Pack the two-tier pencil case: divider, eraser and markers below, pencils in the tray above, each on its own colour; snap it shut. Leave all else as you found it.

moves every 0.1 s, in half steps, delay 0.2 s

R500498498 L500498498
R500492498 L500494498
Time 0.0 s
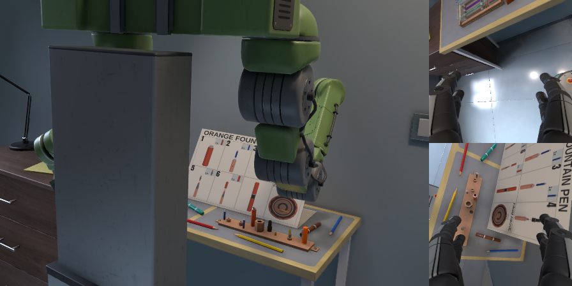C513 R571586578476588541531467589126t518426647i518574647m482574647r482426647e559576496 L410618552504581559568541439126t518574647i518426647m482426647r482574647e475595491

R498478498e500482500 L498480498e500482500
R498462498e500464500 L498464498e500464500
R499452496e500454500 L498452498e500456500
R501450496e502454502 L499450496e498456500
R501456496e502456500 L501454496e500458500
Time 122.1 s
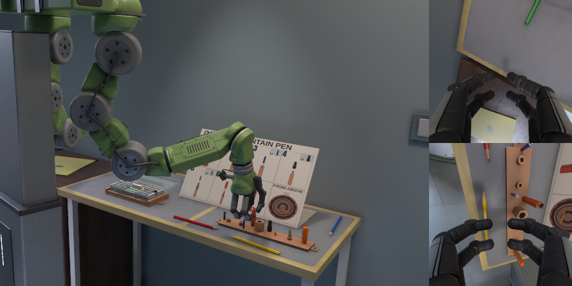C513 R541628552515598512556482581021t518481631i518519630m482519630r482481630e459580538 L398621708508595529483530406019t518518647i518482647m482482646r482518647e376583617

R534532455488504514500
R521520471490502509500
R508508487495502503500
hold
hold
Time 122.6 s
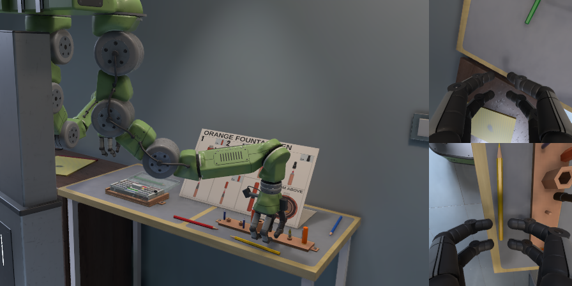C513 R551637539500600501560499580021t518481631i518519630m482519630r482481630e473578538 L399621707507595529483530406019t518518647i518482647m482482646r482518647e376583617

hold
R498500500500500500500
hold
Lt500504501i500496501m500496501r500503501
Lt500518505i500482505m500482505r500518504
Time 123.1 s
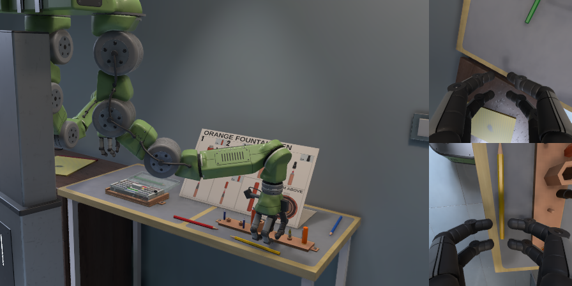C513 R550638539500600501560499580021t518481631i518519630m482519630r482481630e473578538 L399621707507595529483530406019t518518647i518482647m482482646r482518647e376583617

Lt500536505i500463504m500463504r500538504
Lt500543500i500454499m500457500r500544500
Lt500534496i500462495m500462495r500538495
Lt500521495
Lt500511497
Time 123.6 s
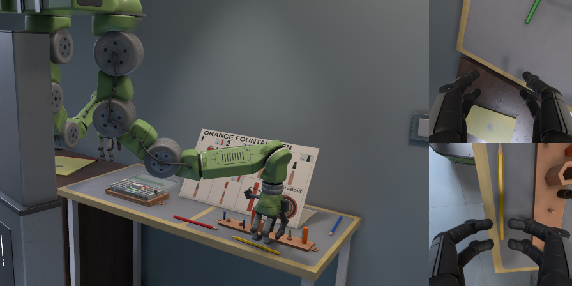C513 R550637539500600501560499580021t518481631i518519630m482519630r482481630e473578538 L399621707507595529483530406103t518560651i518441651m482442651r482559651e376583617

Lt500505498
hold
R500506500 Lt500499500
R502520502
R501528504498500500500
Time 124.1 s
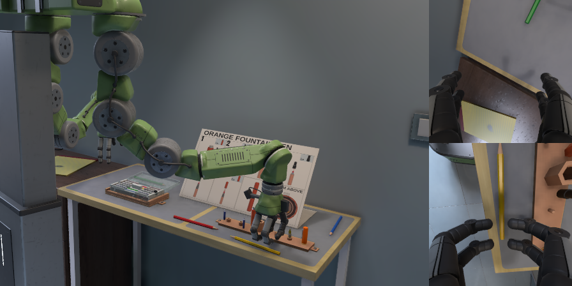C513 R551638539500600501560499580021t518481631i518519630m482519630r482481630e473578538 L399621707507595529483530406126t518575646i518427647m482426647r482574647e376583617

R500532502
R498530500
R498526500
R498516500
hold
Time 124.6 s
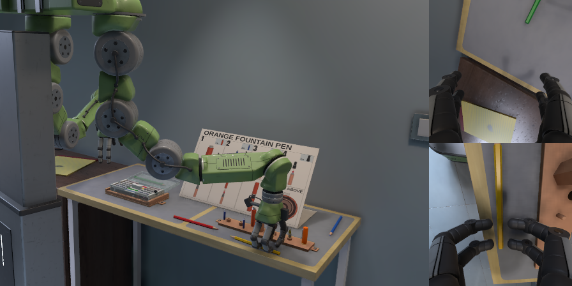C513 R551645540500600500560500580021t518481631i518519630m482519630r482481630e474580538 L399621707507595529483530406126t518574647i518427647m482426647r482574647e376583617

hold
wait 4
R496500499t500504500i500497500m500497500r500503500 Lt500496500i500503500m500504500r500497500
Rt500506500i500495500m500495500r500505500 Lt500491500i500509500m500509500r500491500
Lt500489500i500512500m500512500r500488500
Rt500503500i500495500m500495500r500505500 Lt500490500i500511500m500511500r500489500
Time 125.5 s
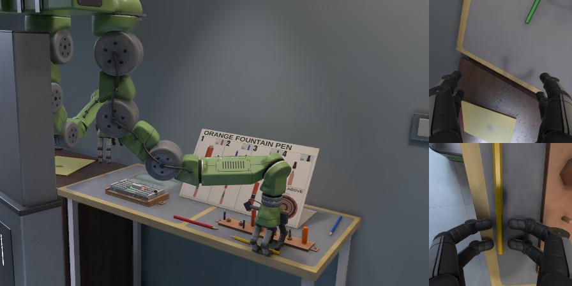C513 R551647540500600500560500580018t518484630i518517630m482517630r482483630e474580538 L399621707507595529483530406126t518571647i518429647m482429647r482572647e376583617

Rt500502500i500495500m500495500r500505500 Lt500493500i500511500m500511500r500489500
Rt500502500m500495500r500505500 Lt500494500i500511500m500511500r500489500
Rt500503500i500496500m500495500r500505500 Lt500495500i500511500m500511500r500489500
Rt500499500i500499500m500499500r500501500 Lt500494499i500511498m500511498r500489499
Rt500501498i500496497m500496497r500504497 Lt500493500i500511494m500512494r500489495
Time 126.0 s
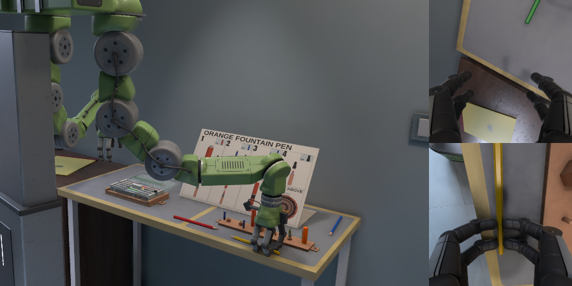C513 R551647540500600500560500580007t518489630i518511630m482511631r482489631e474580538 L399621707507595529483530406093t518557647i518448647m482447647r482553647e376583617

Rt500502498i500495497m500495497r500505497 Lt500492499i500512488m500513488r500488489
Lt500491498i500513486m500512486r500487485
Ri500496498m500496498 Lt500491494i500511490m500511490r500489489
Lt500491491i500510495m500510495r500490494
Lt500490488i500509499m500509499r500490499
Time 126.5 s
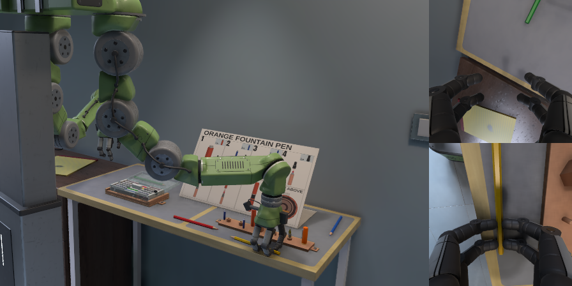C513 R551647540500600500560500580005t518489630i518510630m482510630r482489630e474580538 L399621707507595529483530406060t518544645i518468633m482468633r482532634e376583617

Lt500489490i500505500m500505500r500495500
Lt500490494i500505500m500505500r500495500
Lt500491498i500505500m500504500r500495500
Lt500492499r500496500
Lm500502500
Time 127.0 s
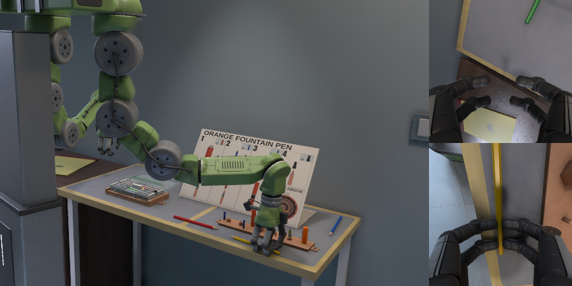C513 R551647540500600500560500580005t518489630i518510630m482510630r482489630e474580538 L399621707507595529483530406033t518527631i518478631m482479631r482522631e376583617

Lt500496500
Lt500501500m500501500r500499500
Lt500499499i500504498m500505498r500495498
R498494500 Lt500498500i500499500m500501500r500500499
R498474500 Li500499500m500499500r500501500
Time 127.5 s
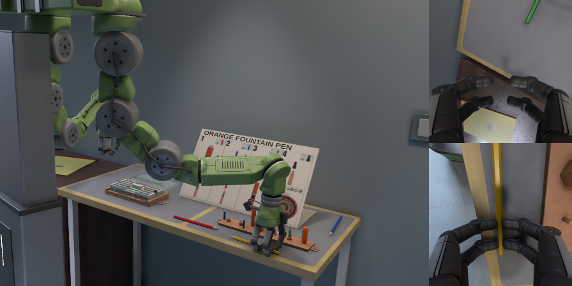C513 R551647540500600500560500580005t518489630i518510630m482510630r482489630e474580538 L399621707507595529483530406022t518521630i518482630m482482630r482517630e376583617

R495450505502500498500r500505497 Lm500498501
R485434518509498495500
R470430534515498494500
R457432552522498489500
R448440566524498488500
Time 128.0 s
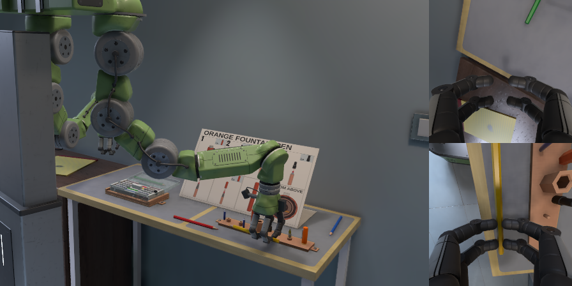C513 R548634544503600506560493580005t518489630i518510630m482510630r482489630e469578538 L399621707507595529483530406021t518519631i518482630m482482631r482518630e376583617

R445448576522496489500
R444458582517496493500t500501499
R445472588511498496500
R446482592504498501500
R448492595497498506500i500498499
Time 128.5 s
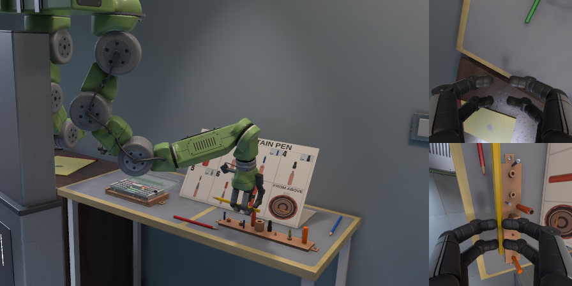C513 R534622565512597522556475579005t518488630i518510630m482510630r482489630e452578539 L398621707507595529483530406021t518519631i518482630m482482631r482518630e376583617

R448500595491500507500e500498510
R448504595489500508500e510498516
R448504595489498508500e517494521
R446504594490498509500
R440506591491500507500
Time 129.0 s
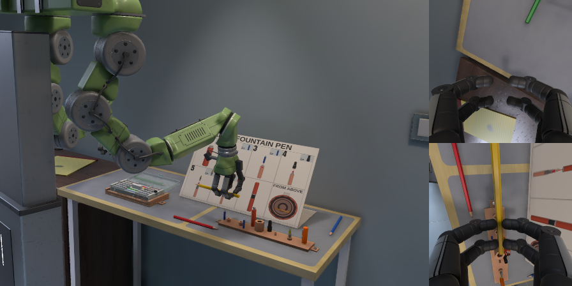C513 R520621590507599513557486581005t518488630i518510630m482510630r482489630e452576542 L399621707507595529483530406021t518519631i518482630m482482631r482518630e376583617

R435506587491500507500m500495497
R430506582491498505500
R424506577493498505500
R420508570493500503500
R416508565495500503500
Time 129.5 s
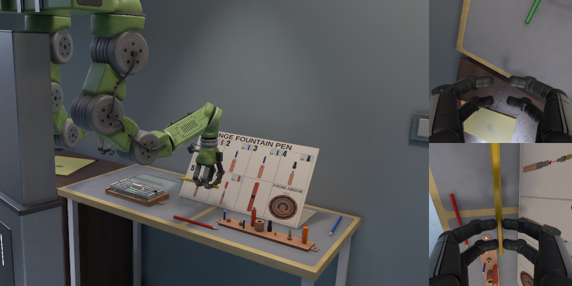C513 R501623613502600503557496582005t518488630i518510630m482510630r482489630e454573551 L398621707507595529483530406021t518519631i518482630m482482631r482518630e376583617

R411510558496498501500
R406512551e486502522
R403512545498498500500e483504517
R402512541e481500517
R401512536500498500500e481498517
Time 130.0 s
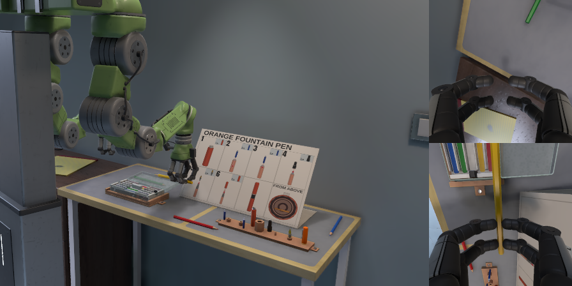C513 R477627629502600498556500583005t518488630i518510630m482510630r482489630e451572557 L398621707507595529483530406021t518519631i518482630m482482631r482518630e376583617

R403514533500498498500e479500517
R412512528500498498500e481500519
R431506523500498500500e485498518
R455504513
R479502505 L501498496
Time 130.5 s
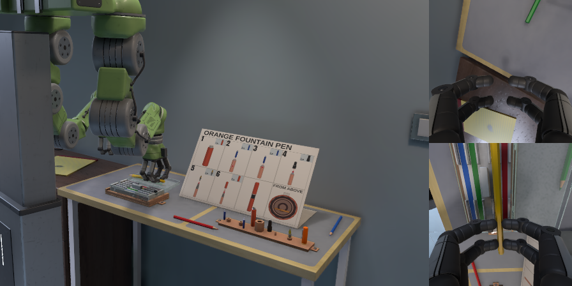C513 R453630637505600497554500584005t518488630i518510630m482510630r482489630e445572562 L398621708507595529483530406021t518519631i518482630m482482631r482518630e376583617

hold
hold
R500498498
hold
hold
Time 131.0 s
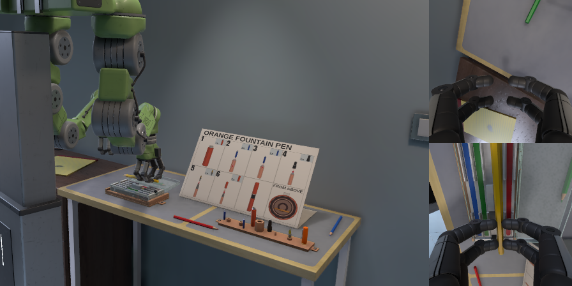C513 R450630638504600497554500584005t518488630i518510630m482510630r482489630e445571563 L398621707507595529483530406021t518519631i518482630m482482631r482518630e376583617

hold
R503498496 L501498496
Rt500502500
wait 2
R498516500500502498500
R498532502
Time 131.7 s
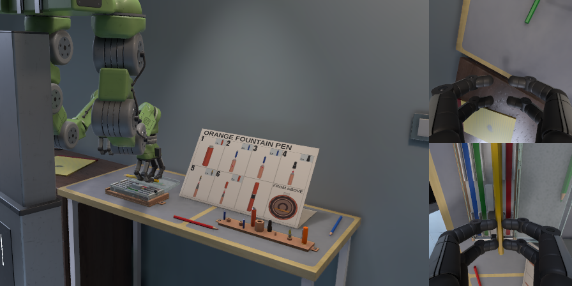C513 R451630638504600497554500584005t518489630i518510630m482510630r482489630e445571563 L399621707507595529483530406021t518519631i518482630m482482631r482518630e376583617

R498534502500502500500t500501499
R498528500
R498516498
hold
hold
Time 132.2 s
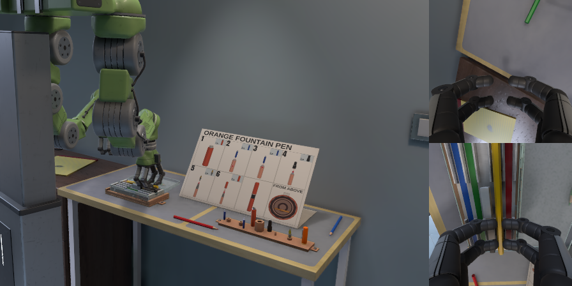C513 R450637639505600497556500583005t518489630i518510630m482510630r482489630e445573564 L398621707507595529483530406021t518519631i518482630m482482631r482518630e376583617

hold
hold
Ri500499500m500498499r500503499
Rt500501500i500499500m500499500r500501500
Rt500499500i500501500m500501500r500499500
Rt500498500i500502500m500502500r500498500
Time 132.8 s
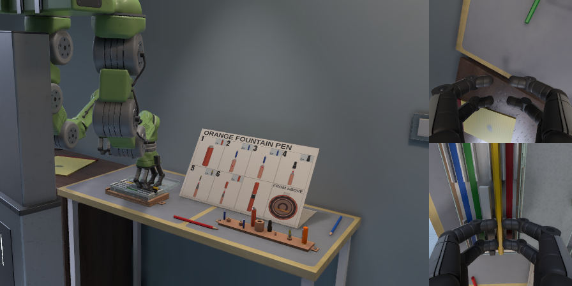C513 R450637639505600497556500583005t518489630i518510630m482511630r482489630e445574563 L398621707507595529483530406021t518519631i518482630m482482631r482518630e376583617

Rt500497500i500503500m500502500r500497500
Rt500497500i500503500m500503500r500497500
hold
Rt500498500
hold
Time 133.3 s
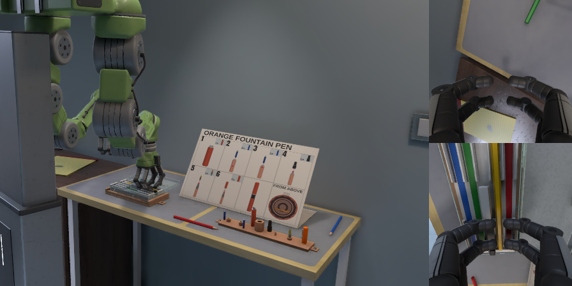C513 R450637639505600497556500583012t518485630i518513630m482514630r482486630e445574563 L398621707507595529483530406021t518519631i518482630m482482631r482518630e376583617

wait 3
R503476494502500500500
R509456485
R525464460508498501500i500501500m500501500
R543486434512496502500i500502500r500499500
R554504416510494502500t500501500
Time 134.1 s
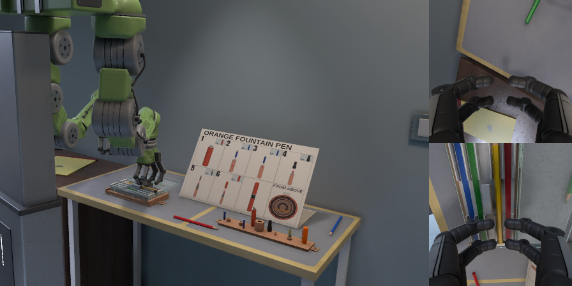C513 R451632637504600499555498583014t518484630i518514630m482514630r482485631e445573558 L398621707507595529483530406021t518519631i518482630m482482631r482518630e376583617

R559514410508496501500 L501496496
R560514409504498501500
R558508408e481510430 Le500498500
R559506410498500500500
R559508410496500501500
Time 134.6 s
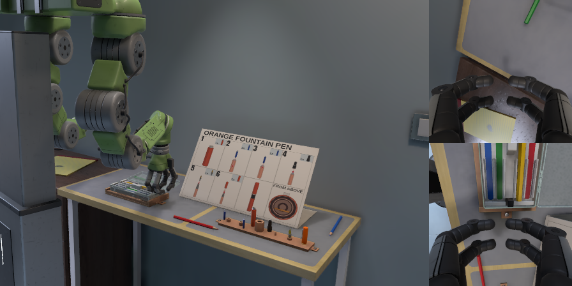C513 R467633615502600507552493585014t518485630i518515630m482515631r482484631e443576535 L399621707507595529483530406021t518519631i518482630m482482631r482518630e376583617

R559510414494500501500
R556514420492498501500
R547514439492498501500
R531512459494500501500
R516506478
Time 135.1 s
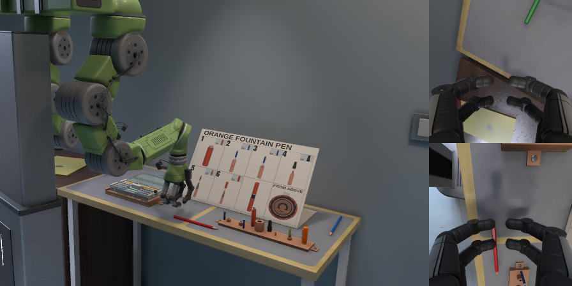C513 R482636593500600503552497585014t518485630i518515630m482515631r482484631e437576528 L399621707507595529483530406021t518519631i518482630m482482631r482518630e376583617

R506502491496500499500
hold
hold
R498512500t500497500i500503500m500503500r500497500
R498526500
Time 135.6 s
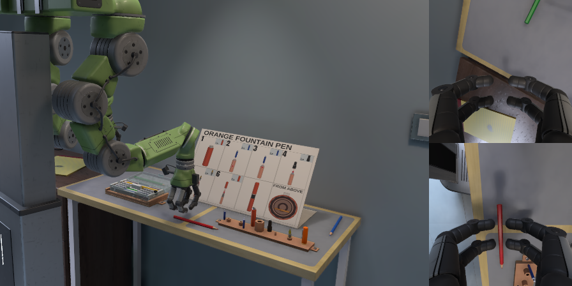C513 R486637589500600500552500586014t518485630i518515630m482515631r482484631e437576529 L399621707507595529483530406021t518519631i518482630m482482631r482518630e376583617

R500534500
R500534498500498498500
R498530498
R498524498
R500514498
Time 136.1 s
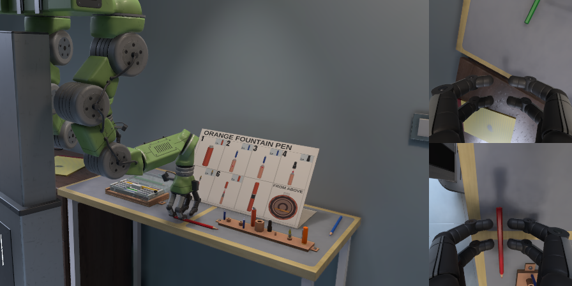C513 R486645589500600500551500586020t518482630i518518630m482518631r482482631e437579529 L399621707507595529483530406021t518519631i518482630m482482631r482518630e376583617

hold
hold
R498500498t500504500i500498500m500498500r500502500
Rt500506500i500496500m500495500r500505500
Ri500496500
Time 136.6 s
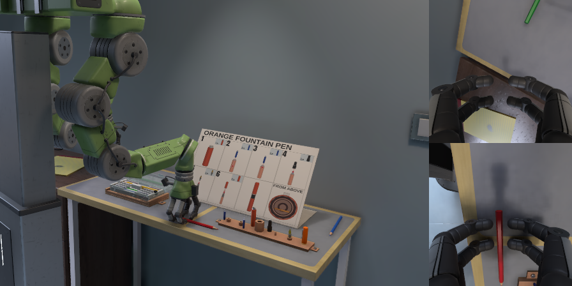C513 R486647589501600500551500586019t518483630i518518630m482518630r482482630e437579529 L399621707507595529483530406021t518519631i518482630m482482631r482518630e376583617

Ri500496500m500495500r500505500
Rt500502500i500496500m500495500r500505500
Ri500496500m500495500
Rt500503500i500496500m500495500r500505500
Rt500501500i500496500m500501500r500499500
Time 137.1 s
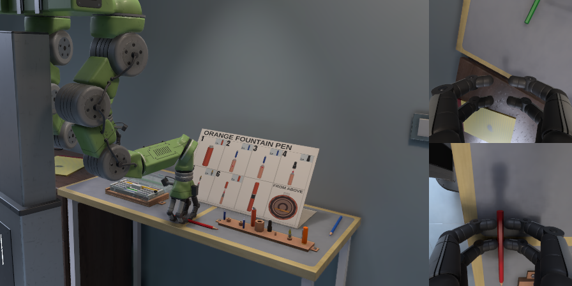C513 R486647589501600500551499586007t518489630i518512630m482511631r482489631e437579529 L399621707507595529483530406021t518519631i518482630m482482631r482518630e376583617

Rt500500499i500498499m500498498r500503498
Rt500502498i500496497m500494496r500506496
R500498498m500494497r500506497
R498480500t500502499m500495498r500505498
R493458505
R480448521502500502500
R465450539504500503500
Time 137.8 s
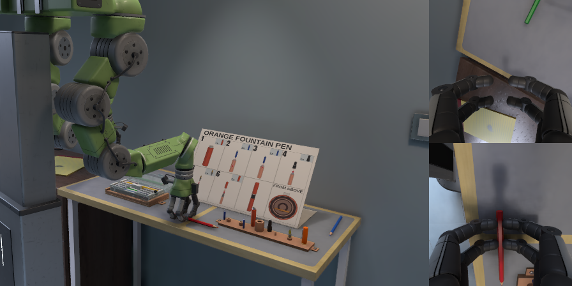C513 R485643590501600500551499586005t518489630i518510630m482510630r482489630e437578529 L399621707507595529483530406021t518519631i518482630m482482631r482518630e376583617

R450464555504502503500
R440476567505502505500
R437482573e522502526 Le500498500
R437484575505500505500
R437484577
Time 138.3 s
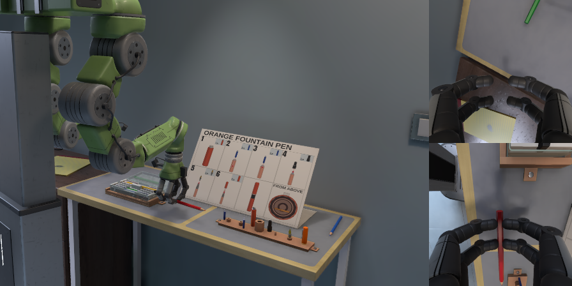C513 R472634605498600503552498585005t518489630i518510630m482510630r482489630e442576532 L399621707507595529483530406021t518519631i518482630m482482631r482518630e376583617

R435484576
R437482577
R437484577
R437486577502502500500r500505497
R437488577
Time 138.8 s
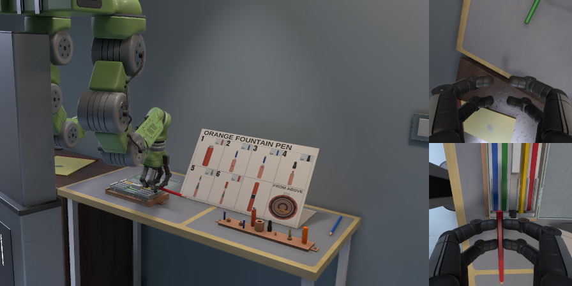C513 R454630626497600504552498585005t518489630i518510630m482510630r482489630e445574547 L399621707507595529483530406021t518519631i518482630m482482631r482518630e376583617

R439492577502502502500
R441496577i500497499
R443502574500500502500
R448506568500502502500
R459506552500502502500
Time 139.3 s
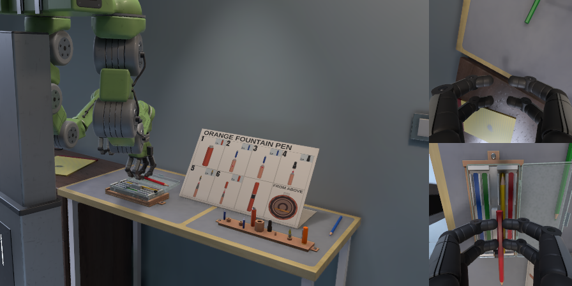C513 R438629647497600504553498585005t518489630i518510630m482510630r482489630e443570567 L398621707507595529483530406021t518519631i518482630m482482631r482518630e376583617

R474504534
R488502514502500502500
hold
hold
hold
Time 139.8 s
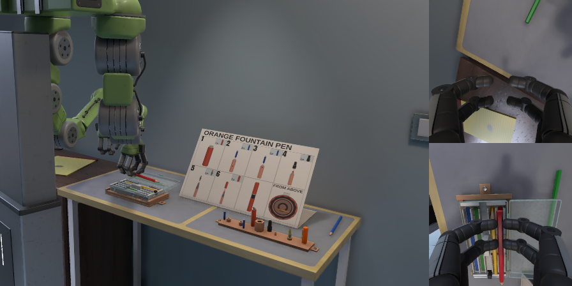C513 R431630655496600503554500584005t518489630i518510630m482510630r482489630e440567576 L398621707507595529483530406021t518519631i518482630m482482631r482518630e376583617

hold
hold
R500516500498500498500
R502532500
R502534500498500498500
R500528498
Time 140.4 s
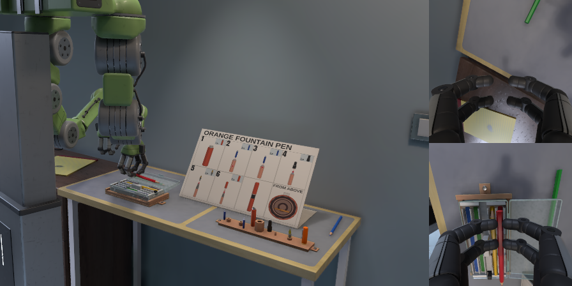C513 R431633655496600502554500584005t518489630i518510630m482510630r482489630e440568577 L398621707507595529483530406021t518519631i518482630m482482631r482518630e376583617

R501516496i500497498
hold
R499500496
hold
hold
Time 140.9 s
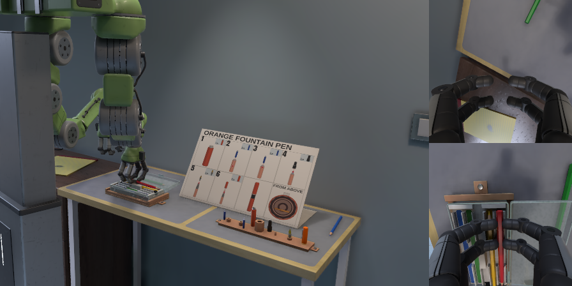C513 R431637656497600502554500584005t518489630i518510630m482510630r482489630e440569578 L398621707507595529483530406021t518519631i518482630m482482631r482518630e376583617

hold
hold
R501500496
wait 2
Ri500498499m500497499r500503499
Rt500501500i500499500m500499500r500501500
Rt500499500i500501500m500501500r500499500
Rt500498500i500501500
Rt500498500i500502500m500502500r500498500
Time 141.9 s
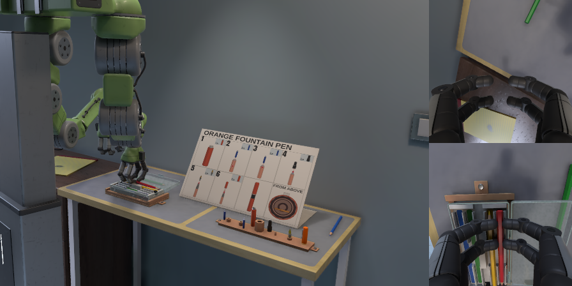C513 R431637655497600502554500584006t518489630i518511630m482510630r482489630e440569577 L398621707507595529483530406021t518519631i518482630m482482631r482518630e376583617

Rt500497500i500503500m500503500r500497500
Rm500504501r500496501
Rm500504501r500496501
Rr500496501
Rr500495502
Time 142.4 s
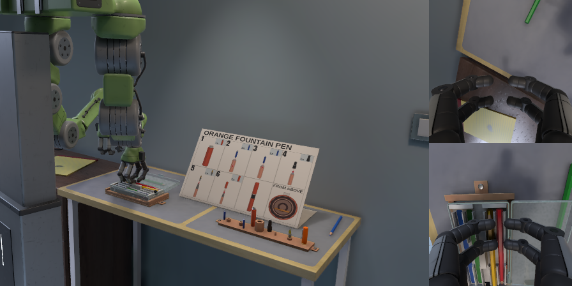C513 R431638655497600502554500584013t518485630i518514630m482513630r482488629e440569577 L399621707507595529483530406021t518519631i518482630m482482631r482518630e376583617

Rm500502501
hold
hold
hold
hold
hold
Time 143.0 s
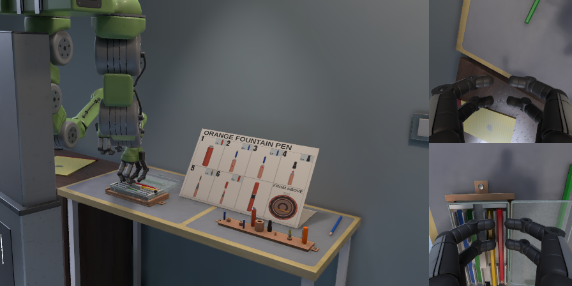C513 R431637655497600502554500584013t518485630i518514630m482515630r482485630e440569577 L398621707507595529483530406021t518519631i518482630m482482631r482518630e376583617

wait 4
Rr500499502
Rm500500501
hold
hold
Rm500500499
Rr500499501
R501488496e500506498 L510500491498502498500e500498500
R503466496 L526504480493506493500e501498496
R515444494506504499500i500501500r500501500 L544512469488512488500e502498498
R530432489512506498500 L557516463485518483500e503500505
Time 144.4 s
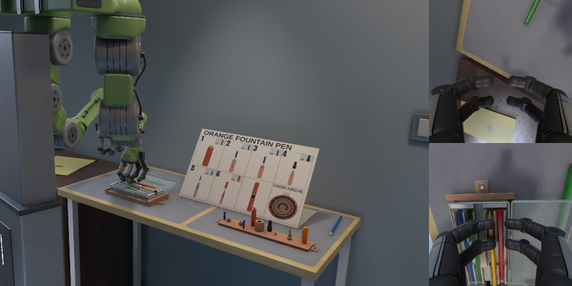C513 R431636655497600502554500584013t518485630i518514630m482515630r482484631e440569577 L400621706509596528483529406021t518519631i518482630m482482631r482518630e376582617

R550432480517510495500m500501501r500500499 L565518464483522481500
R569434475523514494500e516514440 L568518471481522481500
R580438473527518494500 L565518476479522480500
R583442473529518495500 L558518481479522480500
R583442475529518495500t500500501r500500501 L548518482477520480500
